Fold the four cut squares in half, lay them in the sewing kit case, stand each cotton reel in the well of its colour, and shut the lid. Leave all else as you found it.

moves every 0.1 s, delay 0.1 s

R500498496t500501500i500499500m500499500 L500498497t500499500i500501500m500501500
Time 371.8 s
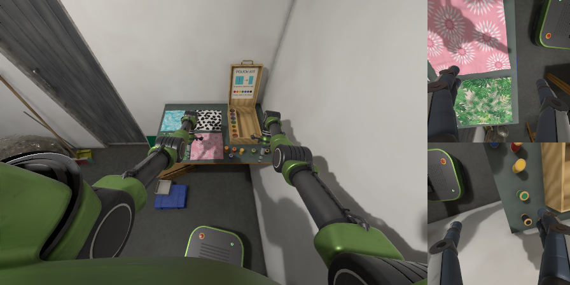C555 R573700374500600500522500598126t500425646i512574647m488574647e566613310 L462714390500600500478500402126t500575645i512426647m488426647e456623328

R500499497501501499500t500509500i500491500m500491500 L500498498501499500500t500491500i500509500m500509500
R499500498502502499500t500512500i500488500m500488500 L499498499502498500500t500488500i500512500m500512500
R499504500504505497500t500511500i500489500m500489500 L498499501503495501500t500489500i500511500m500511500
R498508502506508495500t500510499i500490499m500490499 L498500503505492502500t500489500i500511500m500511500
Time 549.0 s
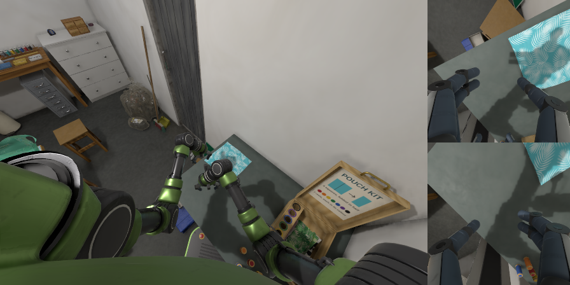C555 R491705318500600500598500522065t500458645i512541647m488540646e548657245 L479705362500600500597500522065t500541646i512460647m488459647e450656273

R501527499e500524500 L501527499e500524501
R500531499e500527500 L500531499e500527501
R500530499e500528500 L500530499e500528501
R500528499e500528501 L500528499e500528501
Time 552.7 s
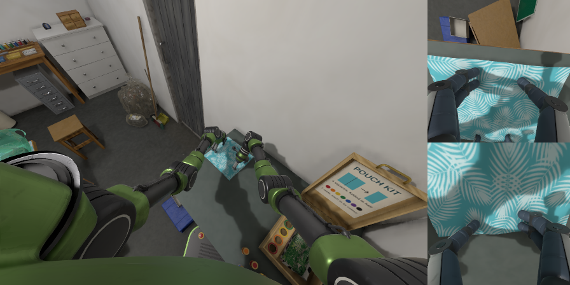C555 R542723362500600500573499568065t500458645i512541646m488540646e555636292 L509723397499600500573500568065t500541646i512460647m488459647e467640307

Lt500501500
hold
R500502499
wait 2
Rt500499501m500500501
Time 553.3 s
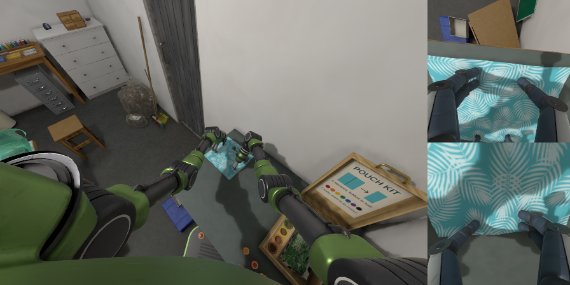C555 R542723362500600500573499568065t500458645i512541646m488541646e555635293 L509723397500600500573500568065t500541646i512459647m488459647e467640308

Lt500494500i500506500m500507500
hold
hold
Rm500501500 Lm500505500
hold
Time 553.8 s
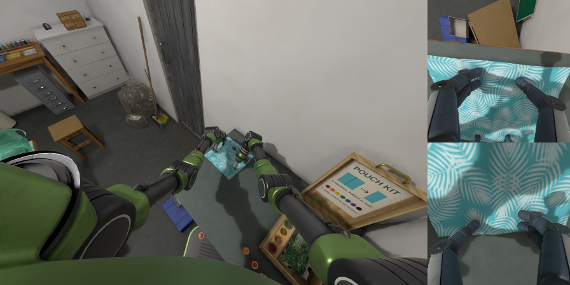C555 R542723362500600500573500568065t500458646i512541646m488540647e555635294 L509723397500600500573500568058t500538646i512464647m488461647e467640309

hold
Rm500502500
hold
hold
hold
Rt500506500i500494500m500494500
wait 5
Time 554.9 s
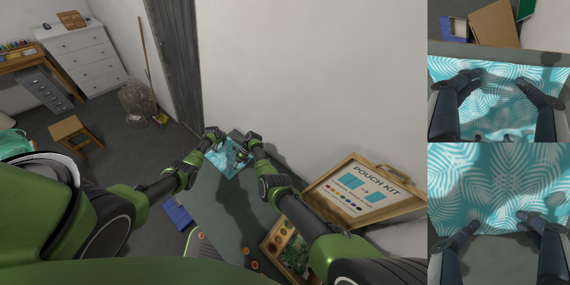C555 R542723362500600500573500568062t500459646i512537647m488538647e555635294 L509723397500600500573500568057t500537646i512465647m488462647e467640309

hold
hold
hold
Lt500493500i500506500m500509500
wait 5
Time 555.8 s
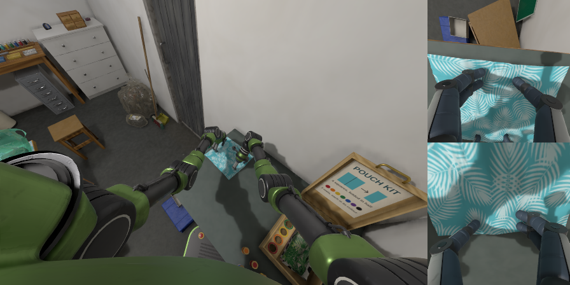C555 R542723362500600500573500568061t500459646i512537647m488538647e555635294 L509723397500600500573500568047t500532646i512470647m488466647e467640309

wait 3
Rt500511500i500492500m500492500
hold
hold
Rm500495500
Ri500498500
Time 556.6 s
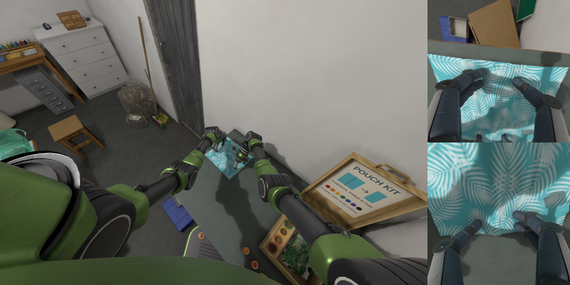C555 R542723362500600500573500568052t500463646i512531647m488533647e555635294 L509723397500600500573500568047t500532646i512470647m488466647e468640309

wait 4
Lt500490500i500509500m500512500
hold
hold
Lm500511499
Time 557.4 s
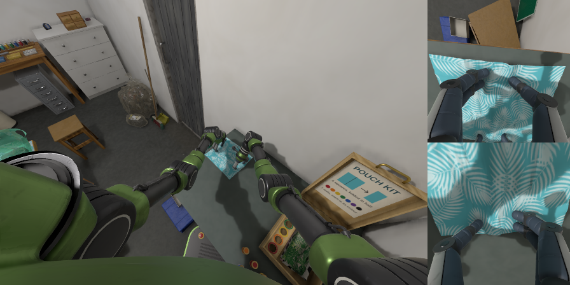C555 R542723362500600500573500568050t500464646i512531647m488532647e555635294 L509723397499600500574501568035t500525646i512477647m488468648e468640309

hold
hold
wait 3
Rt500514499i500491500m500490500
hold
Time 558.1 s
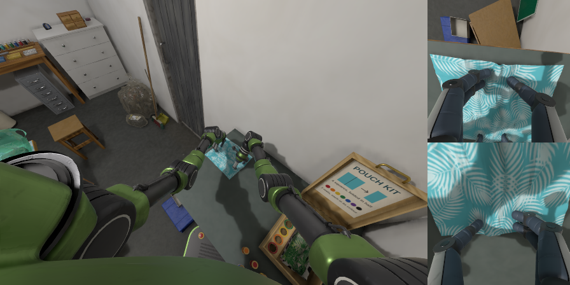C555 R542723362500600500573500568050t500464646i512530647m488532647e555635294 L509723397499600499574501568031t500523646i512479647m488469648e468639309

hold
hold
hold
hold
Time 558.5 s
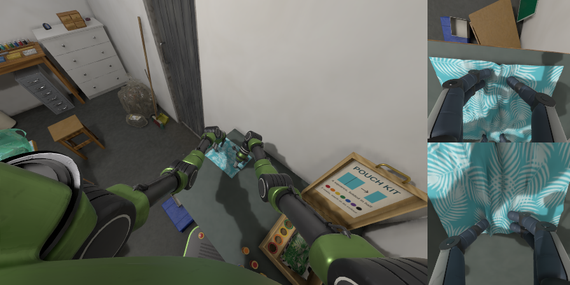C555 R542723363500600501573499568033t500475646i512523647m488526647e555635294 L509723397499600499574501568031t500522646i512479647m488469648e468639309

hold
Rm500495499
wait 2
Lt500493500i500506500m500506499
Lm500516499
